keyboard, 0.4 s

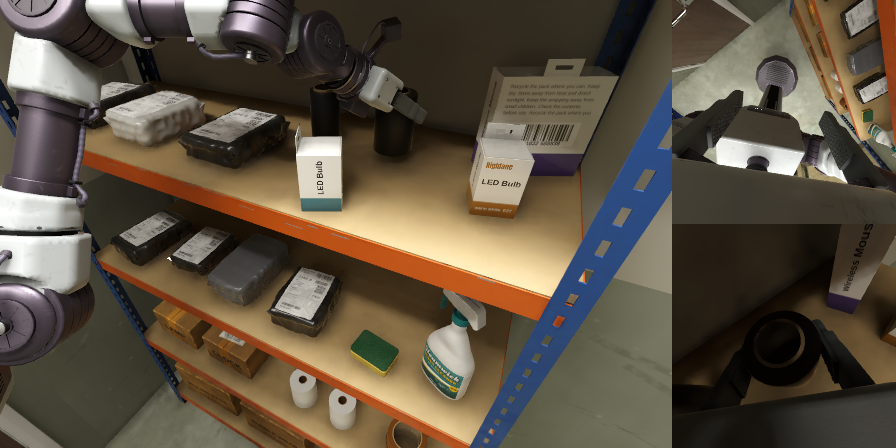R 114 221 603, 67 55 50, 60 1 -80, 69. L -627 148 436, 0 100 0, 96 0 29, 104. Camera 1686, -1 62 79, 100 2 0

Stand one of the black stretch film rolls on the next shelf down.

R> a3 r3 s2 x10 L> a1
